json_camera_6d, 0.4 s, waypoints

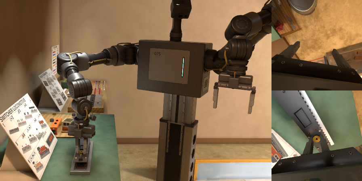R -243 270 1254, -4 98 21, 97 9 -21, 23. L 350 61 1016, -4 98 21, 89 13 -44, 110. Base. Camera 605, 4 -98 -21
{"right": {"position": [-0.243, 0.270, 1.254], "rotation": [0.222, -0.194, 0.955, 0.974, 0.086, -0.209], "gripper": 0.023}, "left": {"position": [0.350, 0.061, 1.016], "rotation": [0.453, -0.167, 0.876, 0.891, 0.131, -0.436], "gripper": 0.110}, "base": [0.000, 0.000, 0.000]}

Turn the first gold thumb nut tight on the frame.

{"right": {"position": [-0.242, 0.270, 1.254], "rotation": [0.620, -0.140, 0.772, 0.784, 0.163, -0.599], "gripper": 0.038}, "left": {"position": [0.350, 0.061, 1.016], "rotation": [0.453, -0.167, 0.876, 0.890, 0.131, -0.436], "gripper": 0.110}, "base": [0.000, 0.000, 0.000]}
